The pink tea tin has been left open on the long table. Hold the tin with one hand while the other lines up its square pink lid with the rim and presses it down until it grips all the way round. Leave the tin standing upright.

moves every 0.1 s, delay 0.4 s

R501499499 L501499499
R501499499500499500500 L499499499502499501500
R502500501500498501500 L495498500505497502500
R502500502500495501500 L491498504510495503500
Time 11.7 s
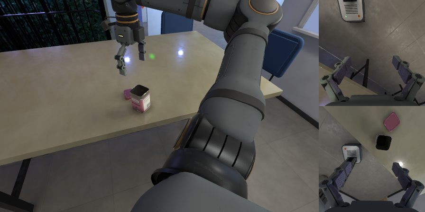C545 R474570371500600500545500589106e550526342 L382573195500600500455500411106e443498143

R502501502500493501500 L489498509516493504500
R502501503500491501500 L490498519523492504500
R501502504500489502500 L493499529530491504500
R501503504499487502500 L497503538532491502500
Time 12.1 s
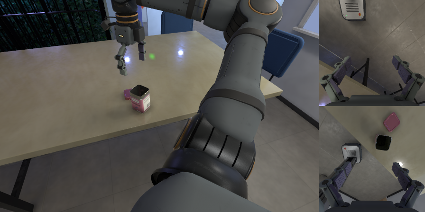C545 R474570371500600500544500590106e549526342 L381573195498600503457502410106e443499142

R501504504499485502500 L501510543532491498500
R501504503500484502500 L500522541528490493500
R500505503500484502500 L497535535524488487500e472599492
R499505502500484502500 L490544526520485483500e480584500
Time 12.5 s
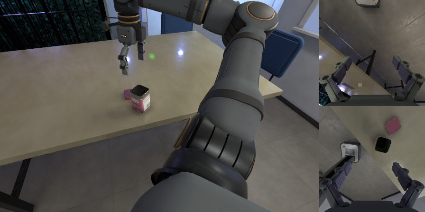C545 R474571373498600499534502594106e550530343 L378573202492595530465526410106e440512130

R499506501500484502500 L484548517517482481500e487582509
R499505499500483502500 L475542512517480481500e493583515
R500505498500483502500 L467532511518478482500
R500504498501483502500 L458519513520476484500
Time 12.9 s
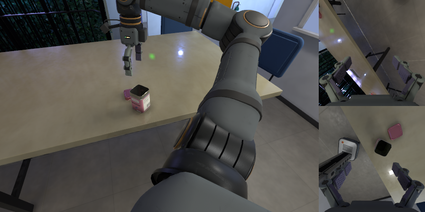C545 R474573374496600498515503599106e550534345 L377581216495581559480557420106e432544120

R499505499501484502500 L452510516522475485500
R499505500501484502500 L450506519522475485500
R499505500500484502500 L450506522522476484500
R499506500500484502500 L453511526522478481500
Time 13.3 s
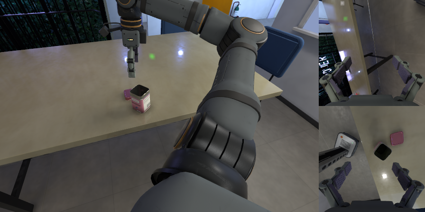C545 R473575375494600496495503600106e550538346 L367595221496567574513574434106e428572124

R499506501500484502500 L458517531521479479500
R500508502500484502500 L465524538520482477500
R501510503499483502500e496523504 L473528545518484475500
R502513505498483502500 L483532553517487474500
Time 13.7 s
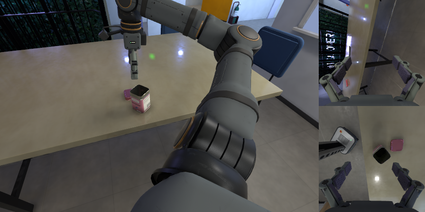C545 R472576375492600496475502597106e549542347 L350598228484548586543582463106e426594137

R503516509498484502500 L492533559515490473500
R504518512497485503500 L502532563513493474500
R506518514497485504500e497505502 L509528565511495476500
R508519517496485505500e497507502 L516523565509497478500
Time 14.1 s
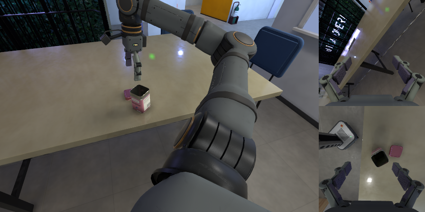C545 R472580376491599493456502590106e549546349 L338607241477532592571570493106e425608157

R511519520496486505500e500500500 L521519566508499479500
R511520520495486506500e501484498 L526513565507501480500
R510521519495486507500 L530510565507502481500
R508519517496487507500 L533505564506503483500
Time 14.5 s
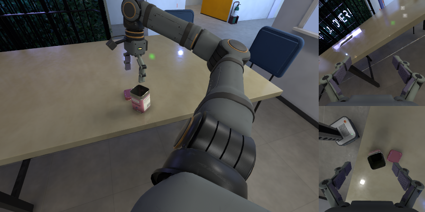C545 R472586380489599487440504580106e547551349 L338618263478524595589545509106e426614178

R506517513497488507500 L535500563506503484500
R505515509498489506500 L535496558505504486500
R504513506498490505500 L533493552504504488500
R503510503498492503500 L528492540503504491500
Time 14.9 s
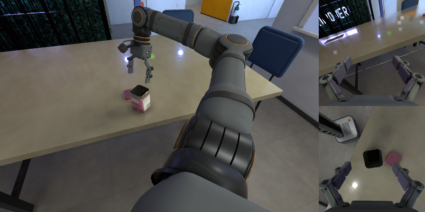C545 R475594388485596478427504568106e547548348 L347624287485520597597522511106e429616195

R502507501499494502500 L521494528502503494500
L512495515502502496500
hold
R501499497
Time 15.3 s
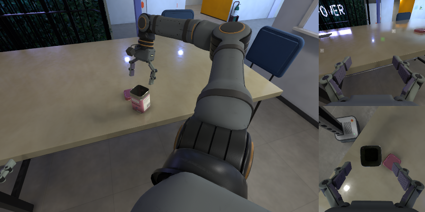C545 R476599392482594473418501558106e544540348 L358623308492516598600505507106e433614209

hold
hold
hold
hold
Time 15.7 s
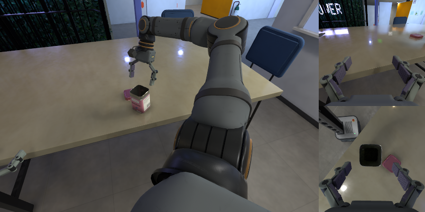C545 R476601392482594471416500554106e542537348 L363622314495514599600500505106e435613214

R502498497
R503497495 L501498497
hold
R503498495 L502498497
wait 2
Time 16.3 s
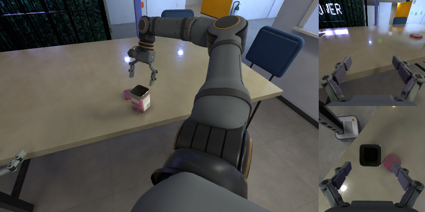C545 R476601392482594471416500554106e542537349 L362622314495514599600500505106e435613214

hold
hold
R504498498
R508497498500500501500
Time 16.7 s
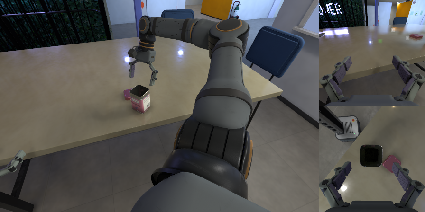C545 R477601392482594471416500555106e543539349 L363622313495514599600500505106e435613214

R512497499
R514498499
R512500498e505540502
R506501497e500544503
R500501495e492545502
R494499494e485542503
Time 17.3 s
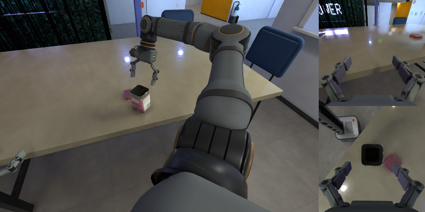C545 R478600392481594471416500555106e545543349 L363622313495514599600500505106e435613214

R491499493e481537502 L500499498
R491497494e483527502
R494498495
hold
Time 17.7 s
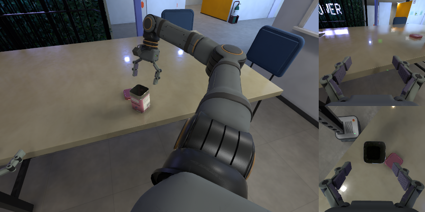C545 R480600393480594471416499555106e546557349 L363621313495514599600500505106e435613213

hold
hold
R501504496
R499511493
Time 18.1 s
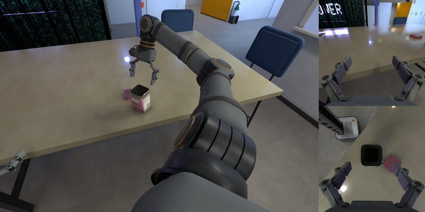C545 R477600392481594471416500554106e542566350 L363622313495514599600500505106e435613213

R497522490501500499500
R495530487
R495533487
R495530488
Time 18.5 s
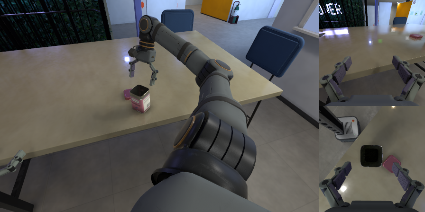C545 R477601391481594471416500554106e541567350 L363622313495514599600500505106e435613213

R497521491
R498513493500499501500
R500506495
hold
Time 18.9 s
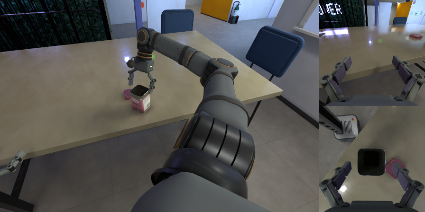C545 R475611388482594472416501554106e544565349 L363622313495514599600500505106e435613214

hold
R502498497500500500460
hold
hold
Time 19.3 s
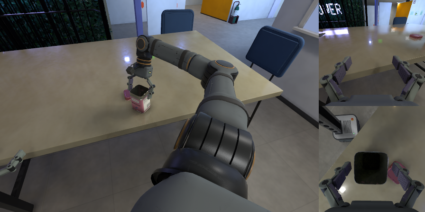C545 R473616387482594471416500554106e545567349 L363622313495514599600500505106e435613214

hold
hold
hold
R502499498
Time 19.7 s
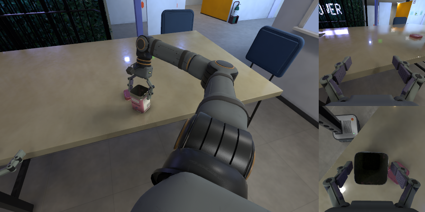C545 R473616387482594471416500554095e545567349 L363622313495514599600500505106e435613214

hold
hold
R502499497501500500490
R502498497
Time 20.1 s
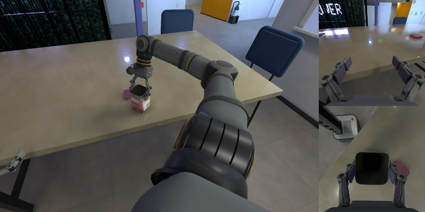C545 R473616387482594471416500554073e545567349 L363622313495514599600500505106e435613214

R502495497
R500491496500501500500
R494486493500502500500
R486484487500504500500
R474486480500507500500
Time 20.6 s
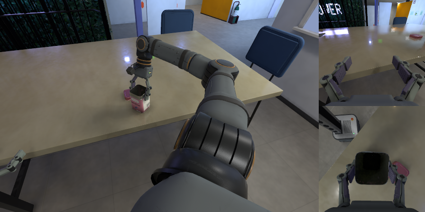C545 R474616387482594471416500554073e545566349 L363622313495514599600500505106e435613214

R463490474500510500500
R454494471500512500500
R448497470500513501500
R444498473500513501500
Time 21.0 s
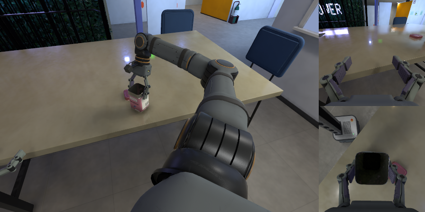C545 R471613385481594472417500555073e544567349 L363621313495514599600500505106e435613213

R442498475500513501500
R440498479500513500500
R440498481500514500500
R439498484500514500500
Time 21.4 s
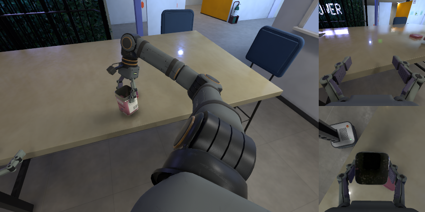C545 R457611377478594475425501566073e534581348 L363622313495514599600500505106e435613214

R439498486501514501500
R439498488501513501500
R439499489501513501500
R440499488501513501500
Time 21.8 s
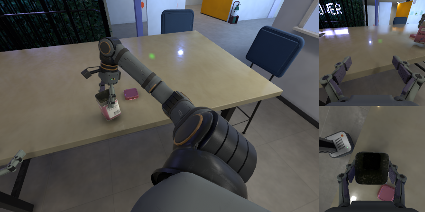C545 R437611369475594478436501577073e512595342 L363622313495514599600500505106e435613214

R440499486501513501500
R441499482501514501500
R442499479501514501500
R445499474501514501500
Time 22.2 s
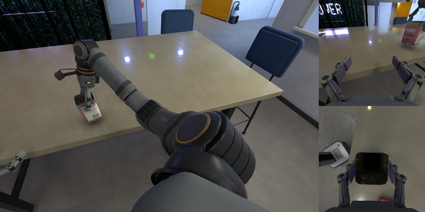C545 R415611366471594482450501586073e490596334 L363622313495514599600500505106e436613214

R447499470501513501500
R450499465500513501500
R452500462500513501500 L501499499
R456500459500513501500 L501500503
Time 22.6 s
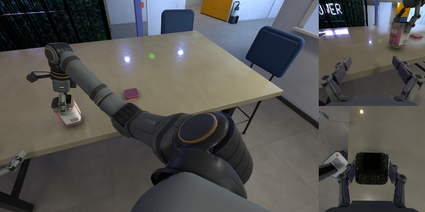C545 R395611360469594488464501593073e473591325 L363622313495514599600500505106e436613214

R460502459500512501500 L501501509
R468505464500510501500 L500504518
R476509472500508501500 L500506525
R486512483500505500500 L500508529
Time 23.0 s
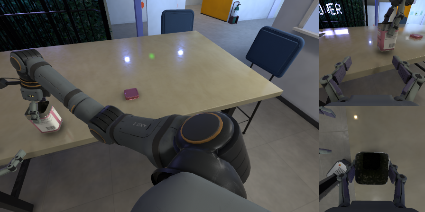C545 R376611349467594493479500598073e462585315 L363622313495514599600500505106e436613214

R493513491 L500507530500499501500
R499510496500501500500 L500506527
R502506498 L501504523
L501502516
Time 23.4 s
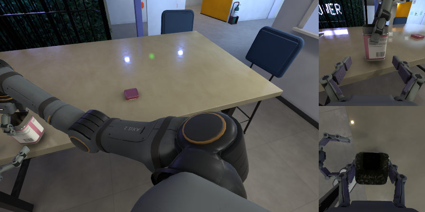C545 R364612337467594497492500600073e455581307 L363623319495514599600500505106e434610218

L502500510
R502499499
L502499500
hold
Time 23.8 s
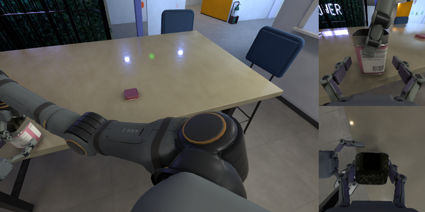C545 R362616334467594498495500600073e455581304 L362626329495513599600500505106e429602223

L502498498
hold
hold
hold
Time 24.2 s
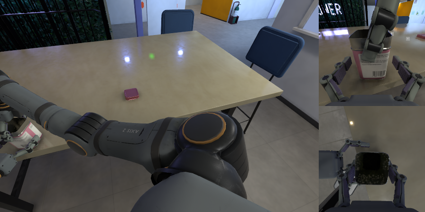C545 R362616334467594498495500600073e455581304 L362627332494514599600500506106e427598225

L503497498
R502499500
hold
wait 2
R502500499500500500533 L503498498500500500460
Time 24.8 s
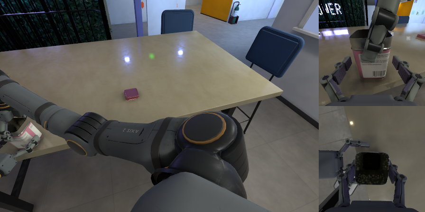C545 R362616334467594498495500600073e455581305 L362627332494514599600501506106e427598225

hold
hold
hold
hold
hold
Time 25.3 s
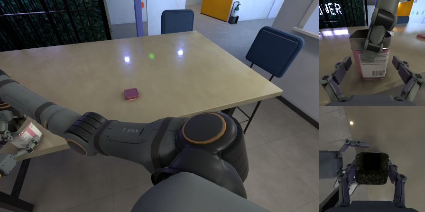C545 R362616335466594498495500600073e455581305 L362626332494514599600500506105e427598225

hold
hold
R502497498
R503493499 L502498498500500500490
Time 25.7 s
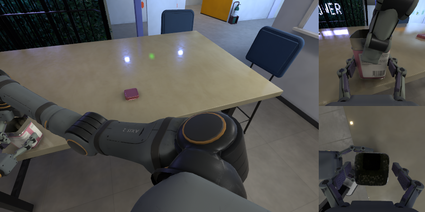C545 R362617335467594498495500600106e455581305 L362627332494514599600500506073e427598225

R506488499
R510480500
R516475502500502500500
R523474508500505500500
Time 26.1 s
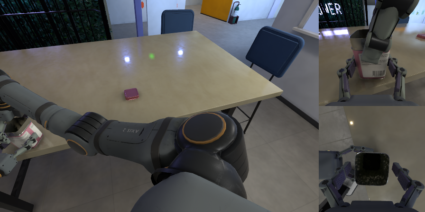C545 R362617334467594498495500600106e455581305 L362627332494514599600500506073e427598225

R531478515500508500500
R539486524500512500500
R546496530500516499500
R550504535500519499500
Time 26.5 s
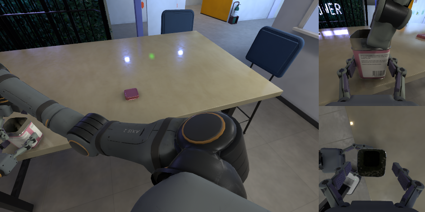C545 R365610335466594498496500600106e455582305 L362627332494514599600500506073e427598225

R552507537500520499500
R553508538500521499500
R553509538500521499500
R553509539500521499500
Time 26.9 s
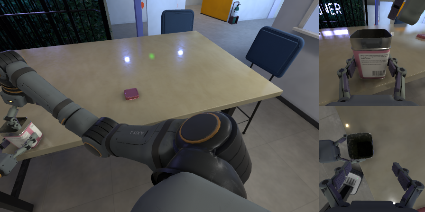C545 R378606344466594504511500599106e460590308 L362627332494514599600500506073e427598225

R553509539500521499500
R553509538500521500500
R552509538500521500500
R552508538500520500500
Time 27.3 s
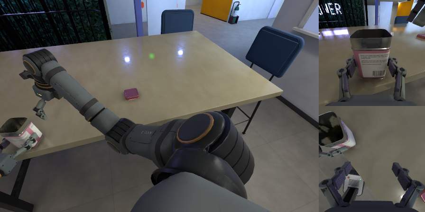C545 R395609357468594512535500594106e471599315 L362627332494514599600500506073e427598225

R552508538500520499500
R552508537500520499500
R552508537500521499500
R552507537500521500500
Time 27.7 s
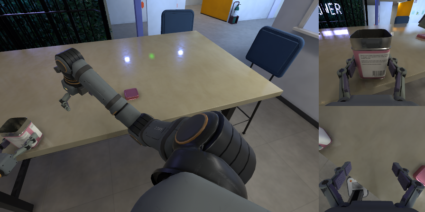C545 R413612371472594519557500582106e486604325 L362627332494514599600500506073e427598225

R552507537500520500500
R552508537500520500500
R552508536500520499500
R548507533500519499500
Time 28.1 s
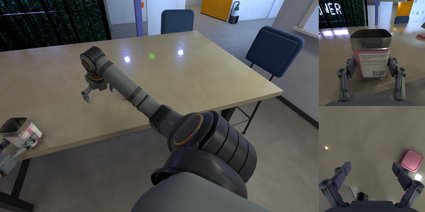C545 R430616384478594525575500566106e503602334 L362627332494514599600500506073e427598225

R542505528501516500500
R532503521501512500500
R522502514501509500500
R512500507
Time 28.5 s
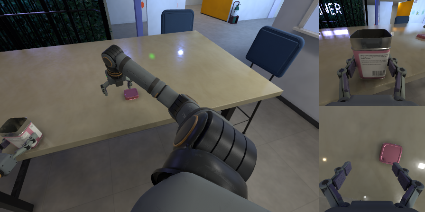C545 R448619398484594529589500546106e521596342 L362626332494514599600500506073e426598225

hold
hold
hold
hold
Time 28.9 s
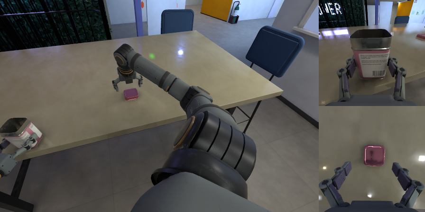C545 R458621405489594532595500533106e530589345 L362626332494514599600500506073e426598225

hold
R501499497
L501498497
hold
R501498498
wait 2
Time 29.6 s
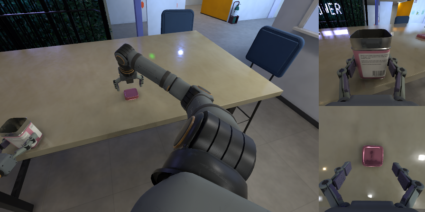C545 R458621406489594532595500532106e531588345 L362626332494514599600500506073e426598225

R501503500
R500509502
R500519505
R499525508500501500500
R499526508
R499523507
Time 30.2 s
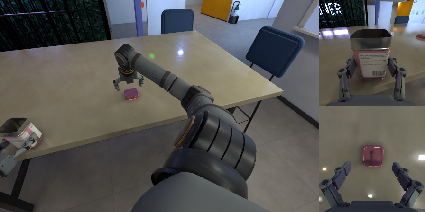C545 R458621406489594532595500532106e531589345 L362627332494514599600500506073e426598225

R499517504
R500511502
hold
hold
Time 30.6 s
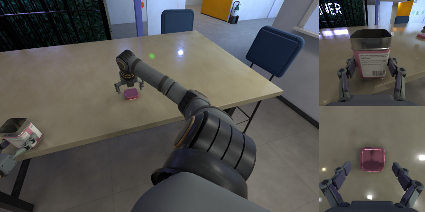C545 R458629409489594532595500531106e528593343 L362626332494514599600500506073e426598225

R501499499
R501498499501500500461
hold
R501498498
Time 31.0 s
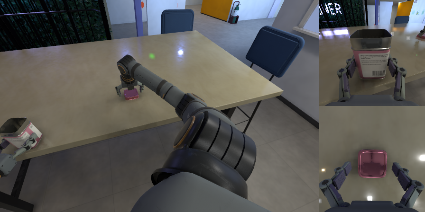C545 R457634410489594532595500531106e527595342 L362627332494514599600500506073e426598225

hold
hold
hold
hold
